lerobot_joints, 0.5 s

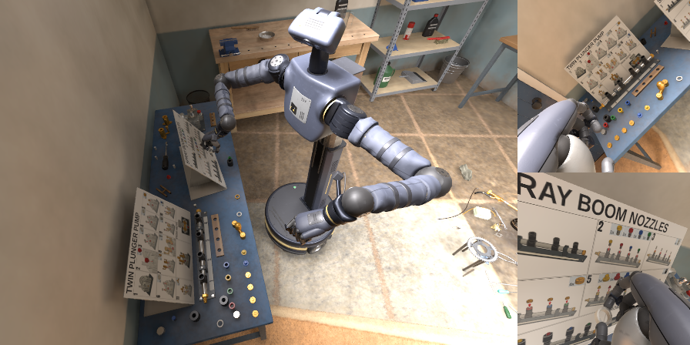R joints 62 46 -83 120 31 -104 123, 489 -218 950, 11 6 -99, 62 -78 2, 9, tips 18 30 106, 18 64 108, 6 45 62, -10 42 56, -22 42 51. L joints 111 99 -95 109 104 -71 -19, 420 460 1153, 0 0 -100, -88 48 0, 23, tips 17 -21 106, 16 -73 108, 6 -44 74, -10 -40 66, -21 -39 60. Torso joints 771. Base. Camera 685 697 1860, -29 -57 -77, -87 49 -4
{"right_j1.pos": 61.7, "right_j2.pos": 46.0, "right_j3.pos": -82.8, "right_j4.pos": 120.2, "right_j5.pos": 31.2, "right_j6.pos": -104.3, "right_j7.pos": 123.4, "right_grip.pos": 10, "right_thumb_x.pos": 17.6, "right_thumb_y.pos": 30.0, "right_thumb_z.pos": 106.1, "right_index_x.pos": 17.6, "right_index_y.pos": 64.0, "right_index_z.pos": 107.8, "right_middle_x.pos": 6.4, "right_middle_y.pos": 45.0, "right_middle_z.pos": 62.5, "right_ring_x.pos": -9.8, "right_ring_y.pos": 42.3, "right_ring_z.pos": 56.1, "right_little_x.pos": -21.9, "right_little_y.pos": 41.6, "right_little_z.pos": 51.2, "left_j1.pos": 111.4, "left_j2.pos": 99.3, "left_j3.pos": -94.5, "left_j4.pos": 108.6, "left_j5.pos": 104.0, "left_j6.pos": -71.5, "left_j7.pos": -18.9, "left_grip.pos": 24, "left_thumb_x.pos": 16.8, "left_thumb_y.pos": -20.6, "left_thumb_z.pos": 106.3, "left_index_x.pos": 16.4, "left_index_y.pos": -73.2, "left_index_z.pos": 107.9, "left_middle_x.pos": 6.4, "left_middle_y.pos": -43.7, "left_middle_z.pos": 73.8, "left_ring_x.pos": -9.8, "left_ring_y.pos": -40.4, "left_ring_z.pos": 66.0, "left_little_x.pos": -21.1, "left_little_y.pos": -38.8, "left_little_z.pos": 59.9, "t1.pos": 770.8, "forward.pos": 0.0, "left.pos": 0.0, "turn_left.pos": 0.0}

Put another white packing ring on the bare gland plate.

{"right_j1.pos": 58.2, "right_j2.pos": 66.7, "right_j3.pos": -78.7, "right_j4.pos": 120.3, "right_j5.pos": 34.0, "right_j6.pos": -94.2, "right_j7.pos": 121.8, "right_grip.pos": 0, "right_thumb_x.pos": 17.8, "right_thumb_y.pos": 34.1, "right_thumb_z.pos": 104.6, "right_index_x.pos": 18.0, "right_index_y.pos": 59.5, "right_index_z.pos": 106.2, "right_middle_x.pos": 6.4, "right_middle_y.pos": 45.0, "right_middle_z.pos": 62.4, "right_ring_x.pos": -9.9, "right_ring_y.pos": 41.5, "right_ring_z.pos": 56.4, "right_little_x.pos": -21.2, "right_little_y.pos": 40.9, "right_little_z.pos": 51.0, "left_j1.pos": 111.4, "left_j2.pos": 99.3, "left_j3.pos": -94.5, "left_j4.pos": 108.6, "left_j5.pos": 103.9, "left_j6.pos": -71.5, "left_j7.pos": -18.9, "left_grip.pos": 24, "left_thumb_x.pos": 16.9, "left_thumb_y.pos": -20.7, "left_thumb_z.pos": 106.3, "left_index_x.pos": 16.3, "left_index_y.pos": -72.7, "left_index_z.pos": 107.6, "left_middle_x.pos": 6.4, "left_middle_y.pos": -43.7, "left_middle_z.pos": 73.8, "left_ring_x.pos": -9.8, "left_ring_y.pos": -40.4, "left_ring_z.pos": 65.7, "left_little_x.pos": -20.9, "left_little_y.pos": -38.7, "left_little_z.pos": 59.9, "t1.pos": 770.7, "forward.pos": 0.0, "left.pos": 0.0, "turn_left.pos": 0.0}
